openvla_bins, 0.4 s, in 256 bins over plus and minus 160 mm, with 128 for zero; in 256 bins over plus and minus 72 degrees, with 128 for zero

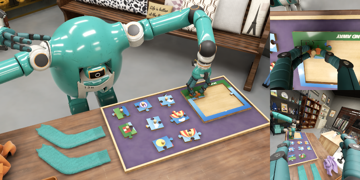R -316 -157 857, 99 16 -3, -8 33 -94, 126, tips 0 -75 146, 12 74 147, -12 74 147. L 297 7 1265, -4 77 64, 95 -16 25, 27, tips 0 23 145, 12 -21 146, -12 -21 146. Base. Camera 873, -2 -76 -65

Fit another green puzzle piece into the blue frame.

128 128 128 128 128 128 255 128 128 128 128 128 128 128 128 128 123 116 116 124 135 122 53 128 128 128 128 128 128 128 128 128 128 128 128
